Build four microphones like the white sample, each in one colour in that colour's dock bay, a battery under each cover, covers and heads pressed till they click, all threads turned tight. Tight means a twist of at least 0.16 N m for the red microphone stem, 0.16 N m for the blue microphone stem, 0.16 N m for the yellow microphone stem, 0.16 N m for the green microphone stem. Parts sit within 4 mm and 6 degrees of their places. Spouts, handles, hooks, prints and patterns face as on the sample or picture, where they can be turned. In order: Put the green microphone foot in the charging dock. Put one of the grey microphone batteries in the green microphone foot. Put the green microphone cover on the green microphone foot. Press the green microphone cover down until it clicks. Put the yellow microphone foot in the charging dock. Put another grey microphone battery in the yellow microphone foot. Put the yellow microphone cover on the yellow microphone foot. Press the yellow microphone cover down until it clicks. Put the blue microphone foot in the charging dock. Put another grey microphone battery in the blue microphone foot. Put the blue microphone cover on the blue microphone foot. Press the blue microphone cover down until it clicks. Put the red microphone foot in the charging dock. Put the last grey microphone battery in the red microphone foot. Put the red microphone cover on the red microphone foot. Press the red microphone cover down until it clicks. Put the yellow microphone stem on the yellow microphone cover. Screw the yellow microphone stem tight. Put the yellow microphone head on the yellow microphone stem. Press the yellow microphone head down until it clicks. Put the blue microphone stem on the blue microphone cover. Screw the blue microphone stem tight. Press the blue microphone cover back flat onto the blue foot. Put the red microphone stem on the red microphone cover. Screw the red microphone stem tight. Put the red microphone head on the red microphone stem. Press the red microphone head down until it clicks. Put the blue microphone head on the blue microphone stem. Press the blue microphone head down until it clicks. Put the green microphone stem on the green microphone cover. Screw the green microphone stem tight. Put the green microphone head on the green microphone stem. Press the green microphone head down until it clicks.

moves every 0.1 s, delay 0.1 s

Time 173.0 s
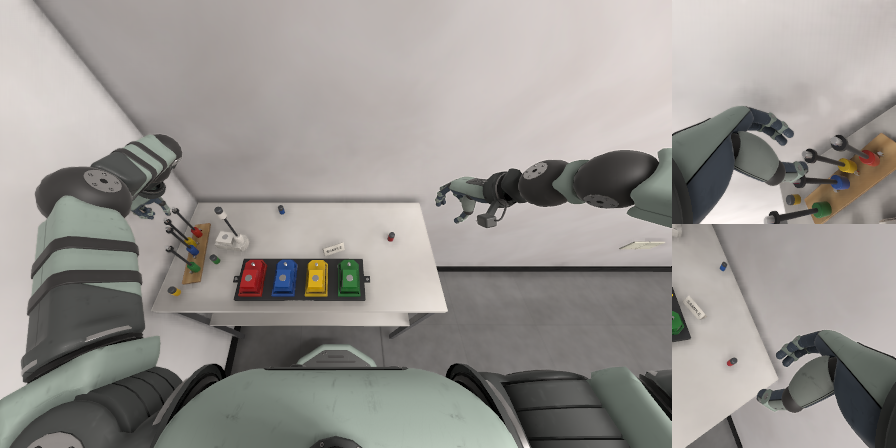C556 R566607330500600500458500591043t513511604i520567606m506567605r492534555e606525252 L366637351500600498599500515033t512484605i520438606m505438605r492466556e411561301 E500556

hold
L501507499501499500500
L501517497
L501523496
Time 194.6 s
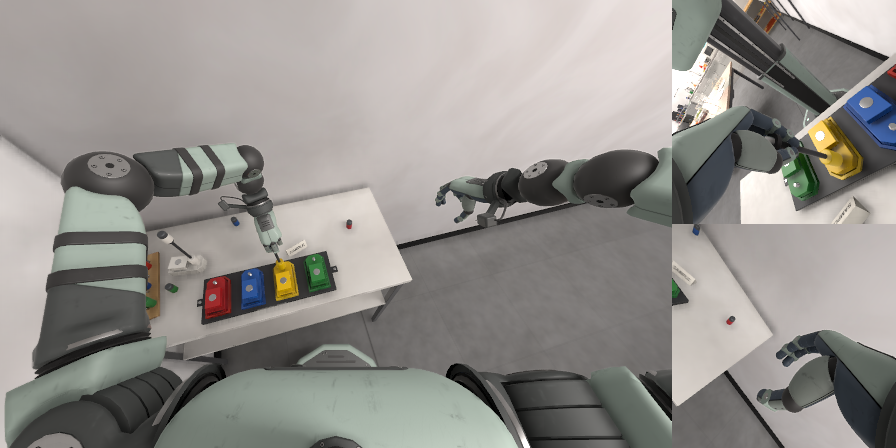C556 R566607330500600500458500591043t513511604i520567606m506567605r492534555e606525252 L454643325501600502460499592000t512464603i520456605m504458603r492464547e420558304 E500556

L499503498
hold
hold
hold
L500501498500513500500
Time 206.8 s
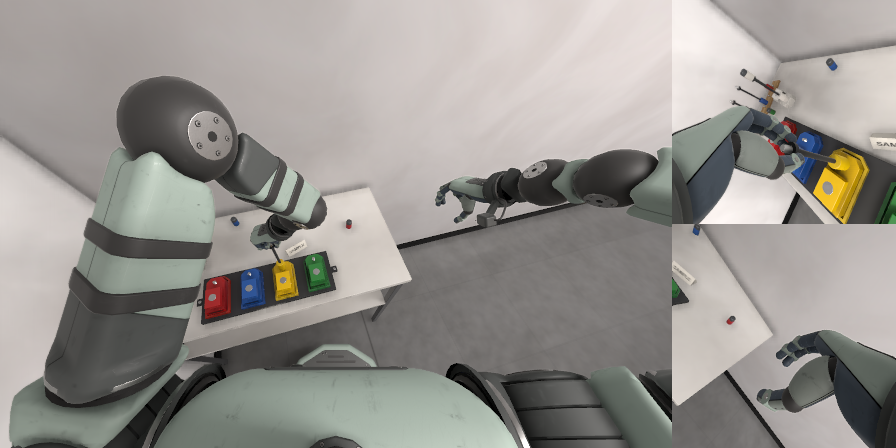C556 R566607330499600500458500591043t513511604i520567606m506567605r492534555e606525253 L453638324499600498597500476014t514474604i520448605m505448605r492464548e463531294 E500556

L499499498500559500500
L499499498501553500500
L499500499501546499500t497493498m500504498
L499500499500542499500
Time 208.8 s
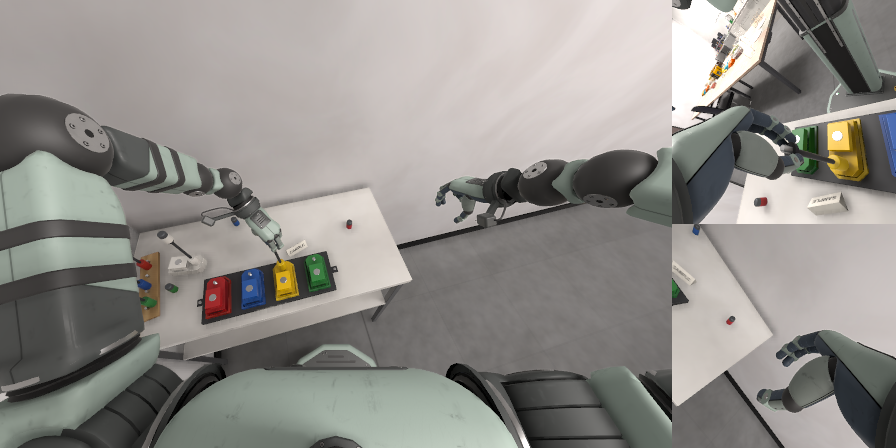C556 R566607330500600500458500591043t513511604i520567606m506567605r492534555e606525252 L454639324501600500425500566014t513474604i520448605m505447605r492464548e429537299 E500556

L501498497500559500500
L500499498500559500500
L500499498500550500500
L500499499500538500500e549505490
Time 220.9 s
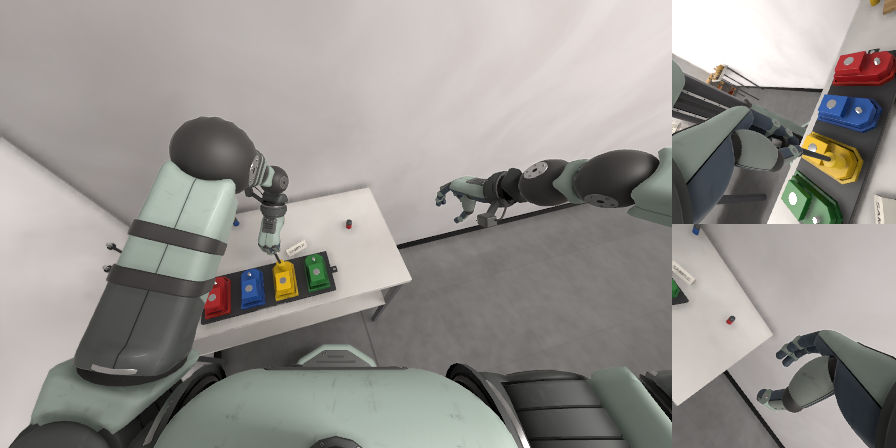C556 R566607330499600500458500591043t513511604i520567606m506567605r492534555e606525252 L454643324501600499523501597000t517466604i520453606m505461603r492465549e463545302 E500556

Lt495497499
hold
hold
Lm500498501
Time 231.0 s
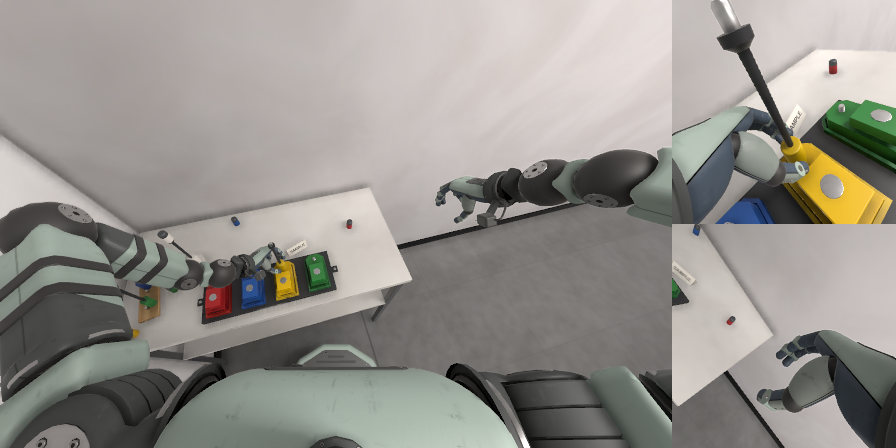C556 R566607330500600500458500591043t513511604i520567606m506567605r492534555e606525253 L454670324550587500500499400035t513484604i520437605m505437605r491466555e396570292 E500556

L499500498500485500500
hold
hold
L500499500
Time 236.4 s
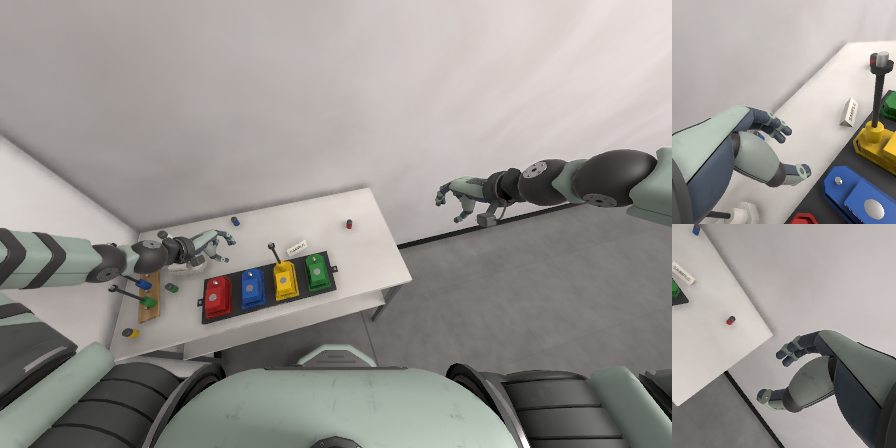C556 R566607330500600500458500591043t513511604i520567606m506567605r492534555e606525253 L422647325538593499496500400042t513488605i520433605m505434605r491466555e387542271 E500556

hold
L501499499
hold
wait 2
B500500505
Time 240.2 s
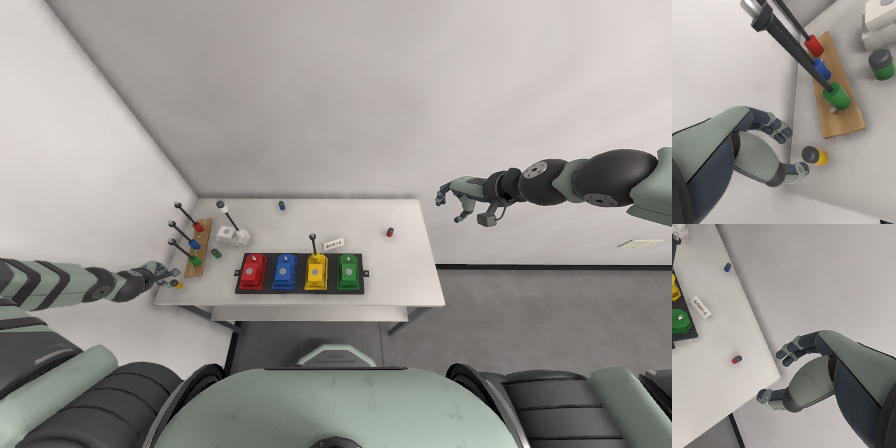C556 R566606331500600500458500591043t513511604i520567606m506567605r492534555e606525253 L366671313501600500563499422038t513485604i520436605m505435605r492466556e380557268 E500556

L501500500
hold
L501499500
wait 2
L501509498500500501500
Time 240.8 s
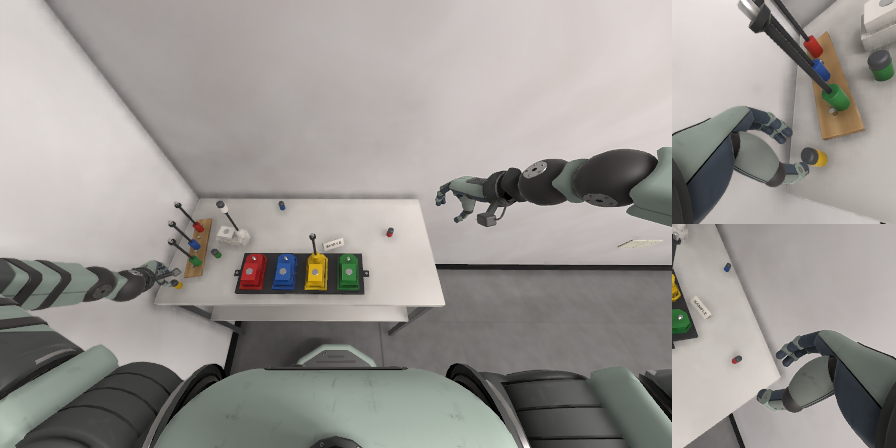C556 R566607331500600500458500591043t513511604i520567606m506567605r492534555e606525253 L367671313501600500563499422038t513485604i520436605m505435605r492466556e380557268 E500556

L501519498
L500524498
L500521499
L501513498
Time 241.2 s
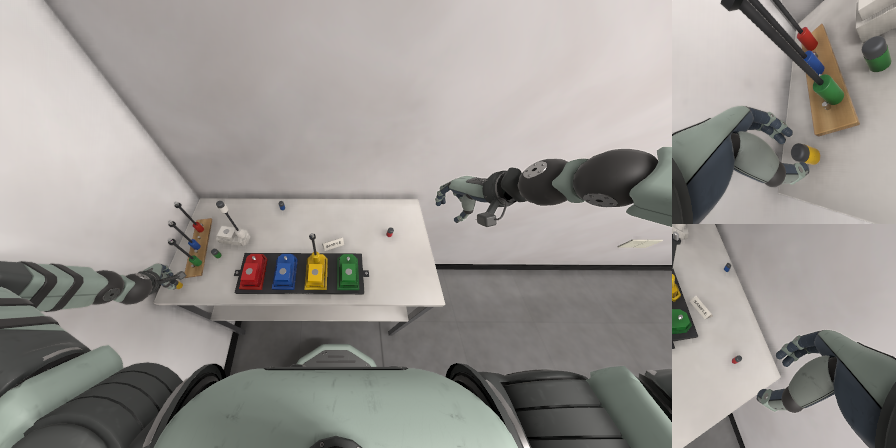C556 R566606331500600500458500591043t513511604i520567606m506567605r492534555e606525253 L367678313500600499563500422038t513485604i520436605m505435605r492466556e380563270 E500556

hold
L501499499
hold
Lt500499500i500502500m500501500
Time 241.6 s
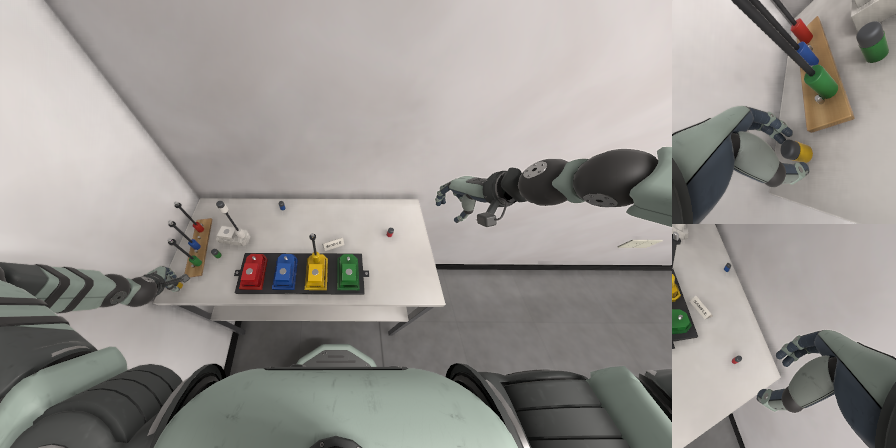C556 R566606331500600500458500591043t513511604i520567606m506567605r492534555e606525253 L367681313500600500563500422038t513485604i520436605m505435605r492466556e380566271 E500556

Lt500495500i500505500m500504500
hold
Li500505500m500504500
Lt500496500i500505500m500504500
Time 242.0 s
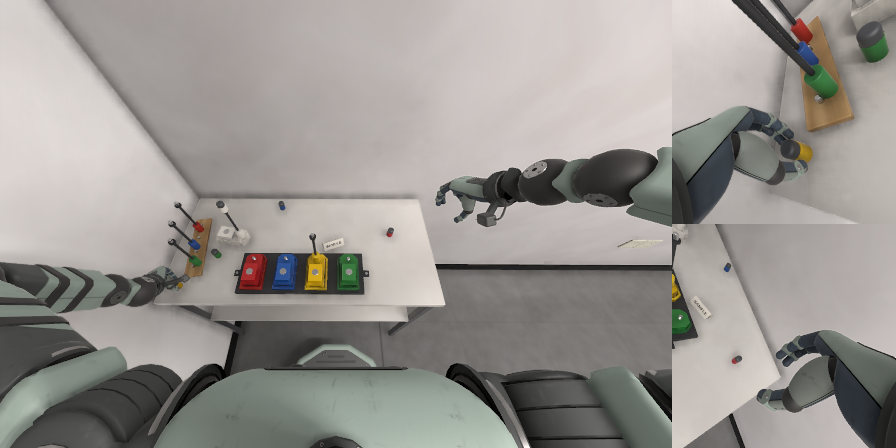C556 R566606331500600500458500591043t513511604i520567606m506567605r492534555e607525253 L367681313500600500563500422030t513482604i520440605m505439605r492466556e380566271 E500556

Li500505500m500504500
Lt500496500i500505500m500504500
Lt500496500i500505500m500504500
Lt500496500i500505500m500504501
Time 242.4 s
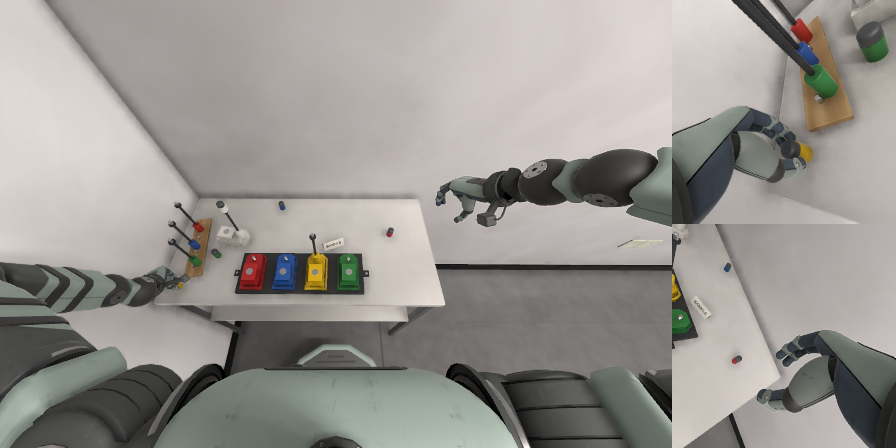C556 R566607331500600500458500591043t513511604i520567606m506567605r492534555e606525253 L367681313500600500563500422022t513478604i520445605m505443605r492466556e380566271 E500556

Lt500501500i500501500m500504501
Lm500504500
Lm500506500
Lt500496499i500503499m500501499
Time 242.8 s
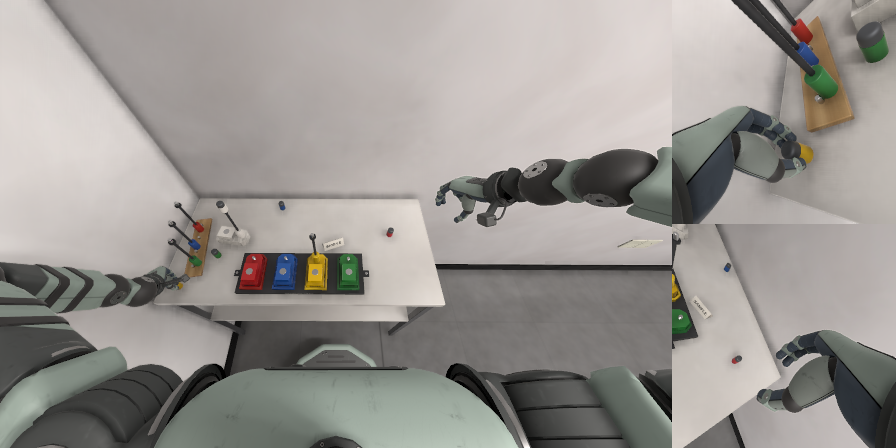C556 R566607331500600500458500591043t513511604i520567606m506567605r492534555e606525253 L367681313500600500563500422020t513479605i520446606m505447606r492466556e380566271 E500556

Lt500491498i499505499m500502499r500500499
L501498499t500489498r500500497
L502489500i499505499m500503499
L507478501500501500500t501490498m500504498
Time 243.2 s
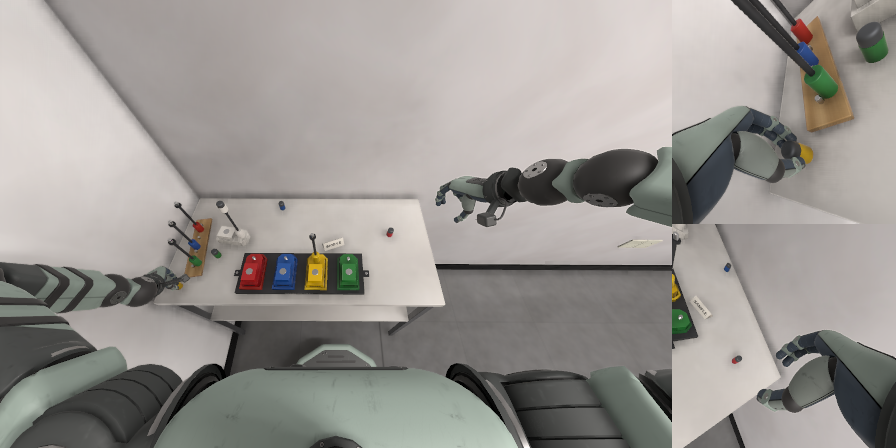C556 R566607331500600500458500591043t513511604i520567606m506567605r492534555e606525253 L367681313500600499563499422018t512477604i520447606m505448605r492466554e380566271 E500556

L523468503500503500500t501491498i499506498r500500498
L539464506500504500500r500500498e506468499
L551464508500505500500r500500498
L557468509500505500500r500500498
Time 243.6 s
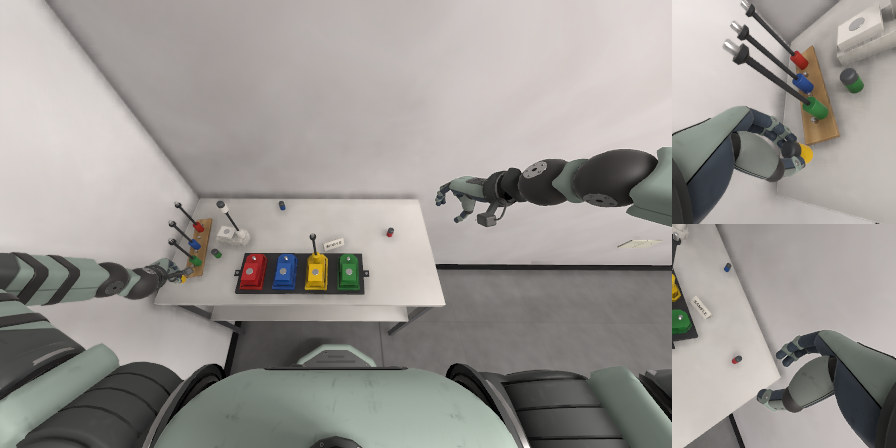C556 R566607331500600500458500591043t513511604i520567606m506567605r492534555e607525253 L378668315500600500560500420017t512477604i520448605m505448605r492466552e382556269 E500556

L560472509500505500500r500500498
L560473510500505500500r500500498
L560473509500505500500r500499498
L560473509500505500500
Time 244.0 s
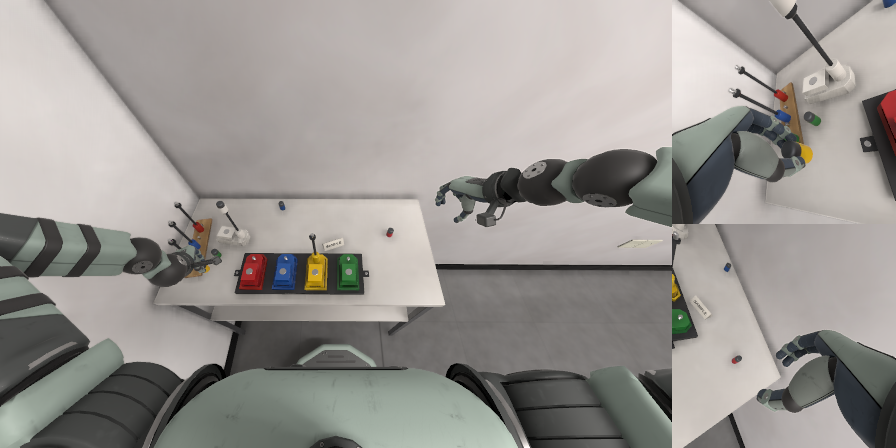C556 R566607331500600500458500591043t513511604i520567606m506567605r492534555e606525253 L402656319500600500553500415017t512477604i520448605m505448605r492466549e390546277 E500556

L560473509500505500500
L560473509500505500500m500503499r500499499
L560474509500505500500
L560474509500504500500
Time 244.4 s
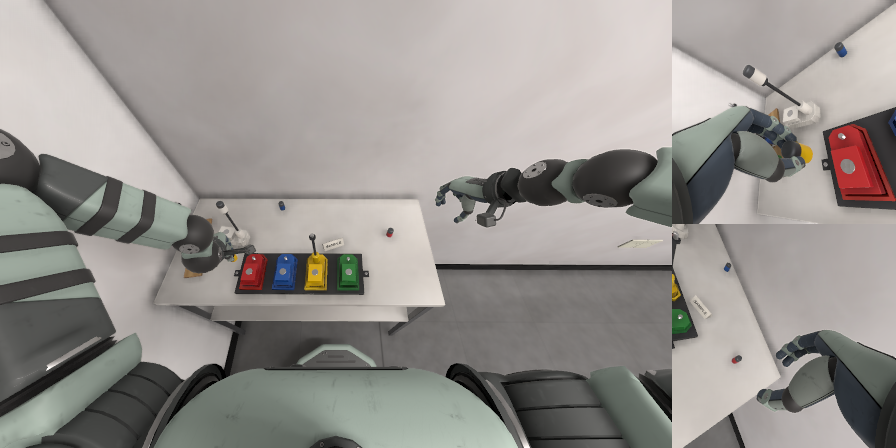C556 R566607330500600500458500591043t513511604i520567606m506567605r492534555e606525253 L426645322499600500546500411017t512477604i520448605m505448605r492465548e410536290 E500556

L560473509500504500500
L559473509500505499500
L558474509500505499500e542484495
L558474510500505500500e539486493
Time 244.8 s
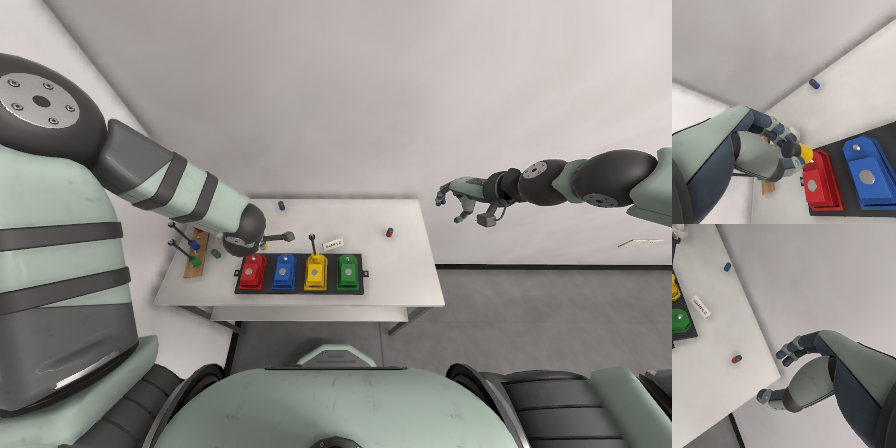C556 R566607330500600500458500591043t513511604i520567606m506567605r492534555e606525253 L450635326499600500540500408017t512477604i520448605m505448605r492464548e434527294 E500556

L559475510500505500500e538489492
L558479509500505499500
L549488507500504499500
L536498505500503499500
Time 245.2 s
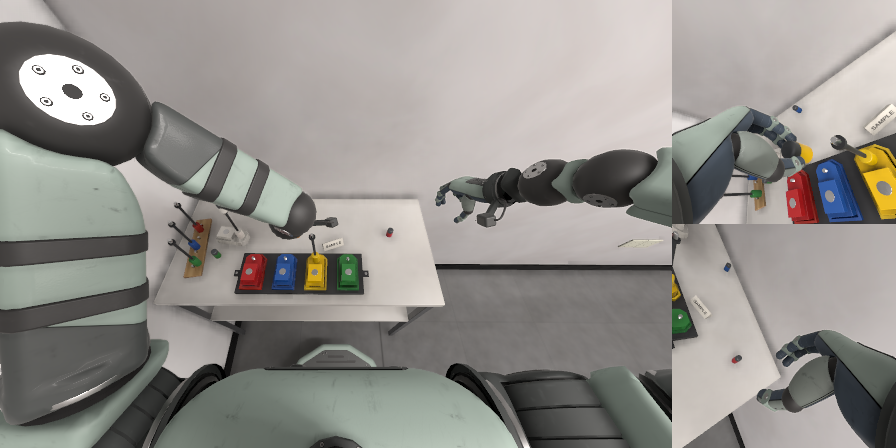C556 R566607330499600500458500591043t513511604i520567606m506567605r492534555e606525253 L474626330498600500533501406017t512477604i520448605m505448605r492464548e450522290 E500556

L519502502t501489497i499506498m500504499r500499499
Lt501491498m500503499
hold
L498499499
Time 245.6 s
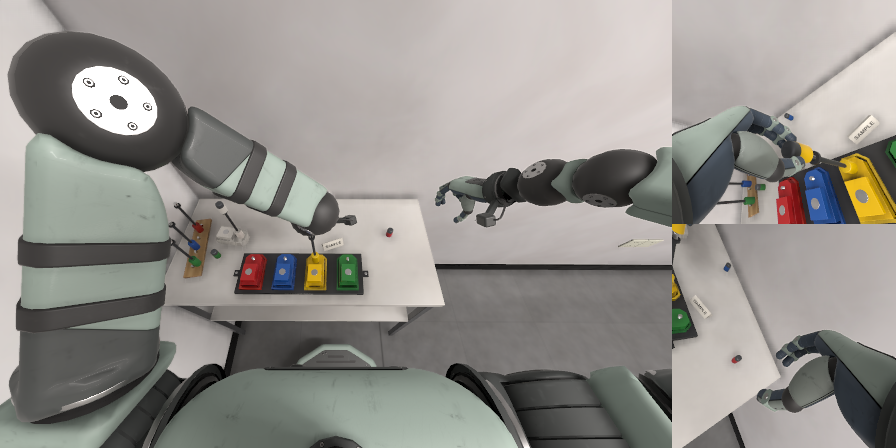C556 R566607330499600500458500591043t513511604i520567606m506567605r492534555e605525253 L481626331499600500532500405017t512477604i520448605m505448605r492464547e457523290 E500556

hold
L498501499
L497503499
L497505499
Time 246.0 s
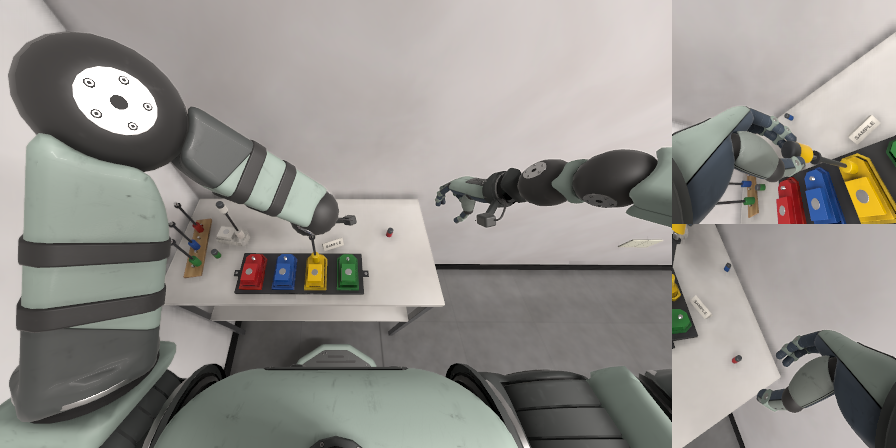C556 R566607330499600500458500591043t513511604i520567606m506567605r492534555e606525253 L481626332499600500532500405017t512477605i520448605m505448605r492463547e457523290 E500556

L498506499
L498506499
L499505499
hold
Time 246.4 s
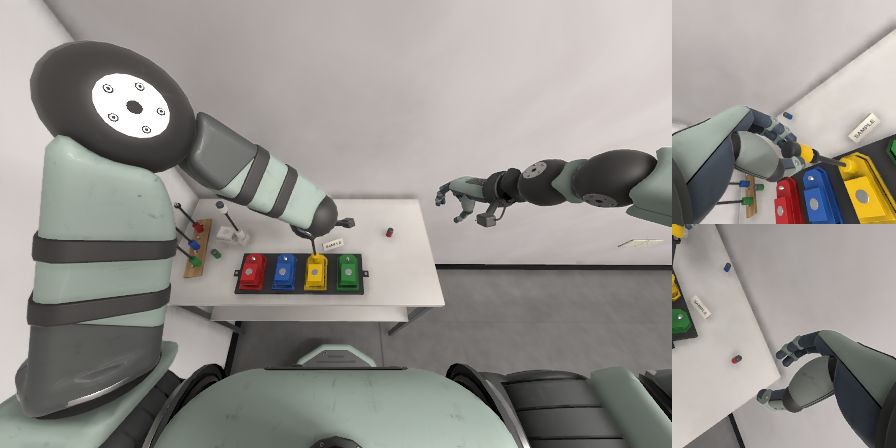C556 R566607330499600500458500591043t513511604i520567606m506567605r492534555e606525253 L481629332499600500532500405017t512477605i520448605m505448605r492463547e457525292 E500556

hold
Lt501489497
Lt501490498i500505499
Lt501488497i499506498m500504498r500500501
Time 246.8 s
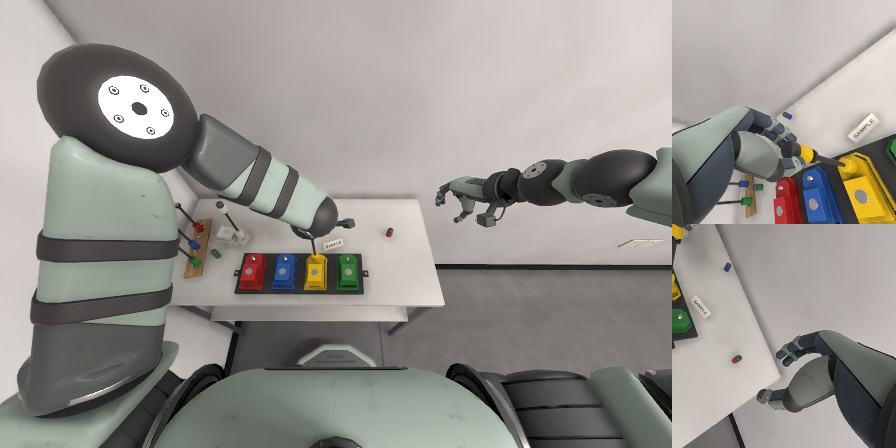C556 R566607330499600500458500591043t513511604i520567606m506567605r492534555e606525253 L481629332499600500532500405017t512477604i520448605m505448605r492463547e458525292 E500556

L499502499t502479493i498511496m500509496r500501501
L499505499t504469486i497516493m500514493
L499507499501500501500
L499510499t505466484i497518493m499515493
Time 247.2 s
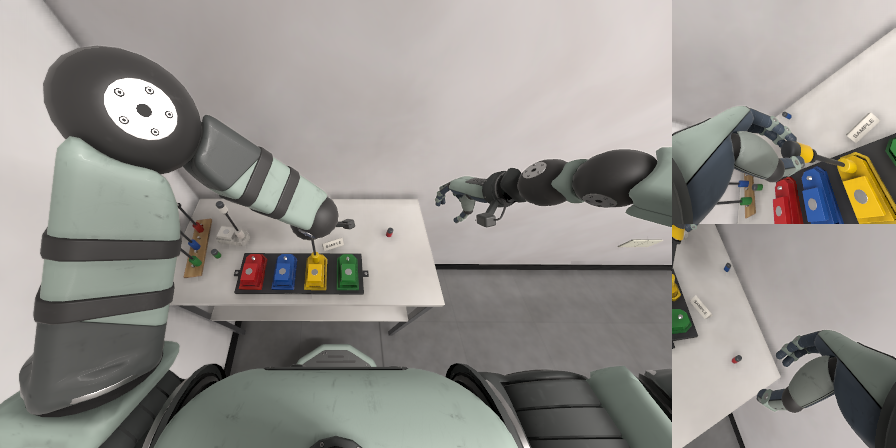C556 R566607331499600500458500591043t513511604i520567606m506567605r492534555e606525253 L481630332499600500532500405015t512476604i520448605m506448605r492464548e458526293 E500556

L499512499t505463481i497519491m498517491r500499499
L499513499t506462480i497520491m498518491
L499505500i499522490
L498500499i499521491m500518490
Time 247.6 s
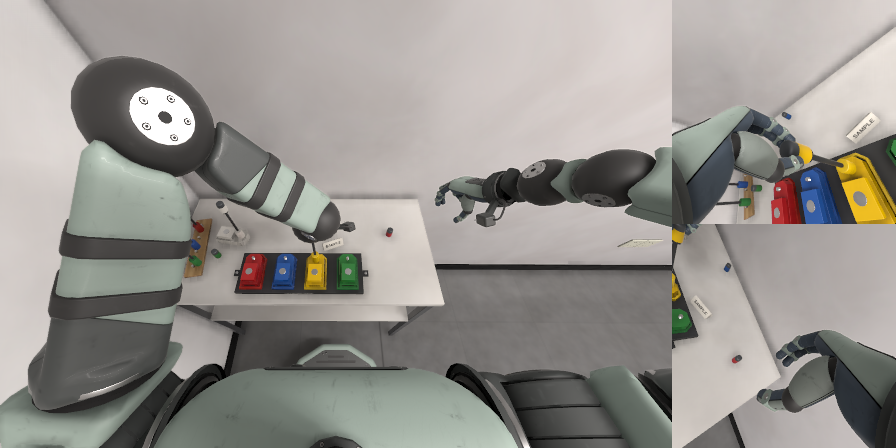C556 R566607331499600500458500591043t513511604i520567606m506567605r492534555e605525254 L481632333498600501532502405015t513476604i521449605m506448605r492463547e459528294 E500556

L499499499
hold
hold
hold
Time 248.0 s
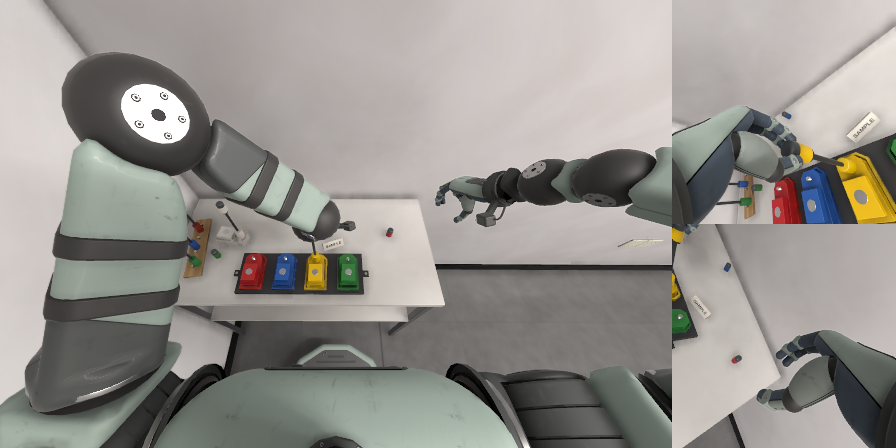C556 R566607331499600500458500591043t513511604i520567606m506567605r492534555e606525253 L481631332498600500532501405015t511475604i519448605m504448605r492463547e459527293 E500556

Lt505471487i498516493m500515492
Lt501490497i500506498m500505498
Lt500501500i500499500m500499500
hold
Li499499500m500499500
Lt500500499m500499500
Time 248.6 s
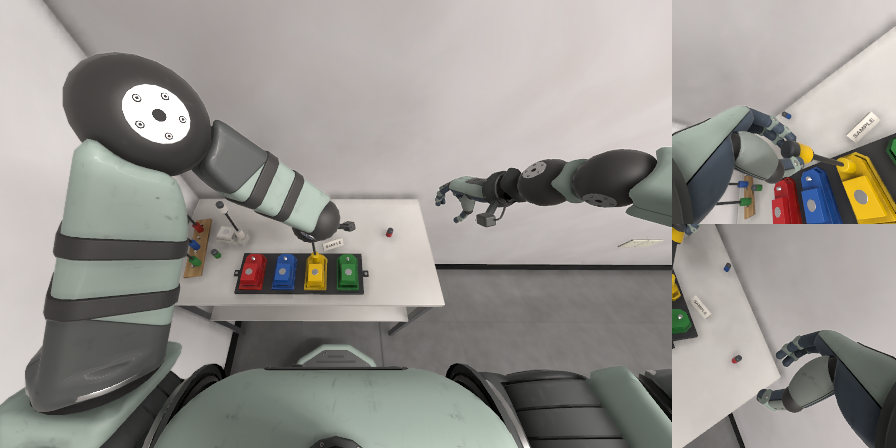C556 R566607330499600500458500591043t513511604i520567606m506567605r492534555e606525253 L481631332498600501532501405019t511478604i520446606m504447605r492463547e459527293 E500556

Lt500502500i500497500m500497500
Lt500506500i500493500m500493500r500501502
Lt501506501i500492500m501493500r500502505
Lt501504501i500495500r500502506
Lt501501501i501499500m501498500r500502506
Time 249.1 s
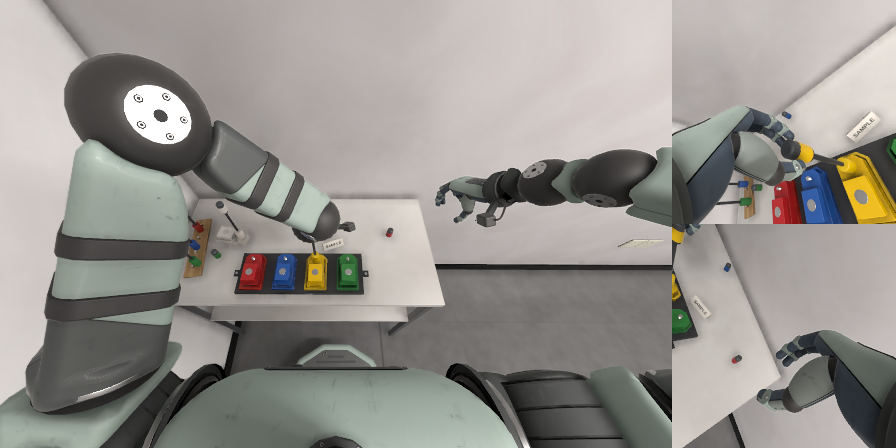C556 R566607330499600500458500591043t513511604i520567606m506567605r492534555e606525253 L481632332498600501532501405029t511482604i519440606m504441605r492464549e459527293 E500556

Lt501499500r500501504
L499499499
L499495499
L499491499r500500501
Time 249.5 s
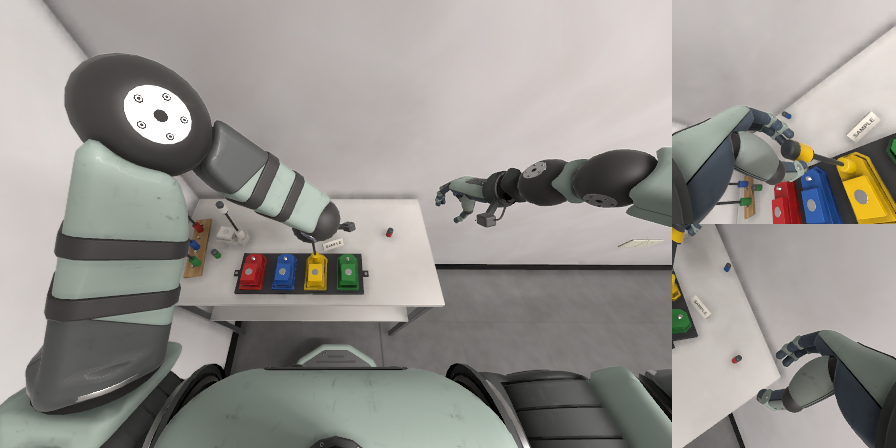C556 R566607330499600500458500591043t513511604i520567606m506567605r492534555e606525253 L481632332498600501532501405031t513483605i520439606m505439605r492466554e459527293 E500556

L499487499
L499486499
L499486498
L499489498
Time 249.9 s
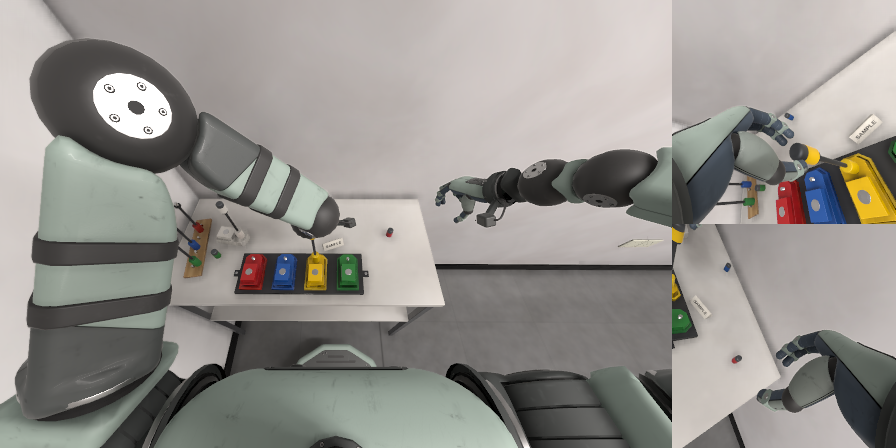C556 R566607330499600500458500591043t513511604i520567606m506567605r492534555e606525253 L481627332498600501532501405031t513482604i520439606m505439605r492466555e458524291 E500556

L499493499
hold
hold
hold
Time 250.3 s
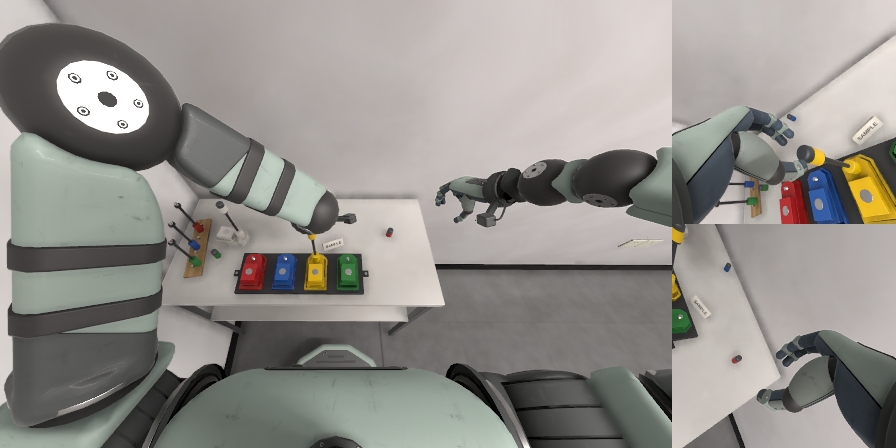C556 R566607330499600500458500591043t513511604i520567606m506567605r492534555e606525253 L481624332498600501532501405031t513482604i520439606m505439605r492466555e457522289 E500556

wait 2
L497500498
hold
L498500498
hold
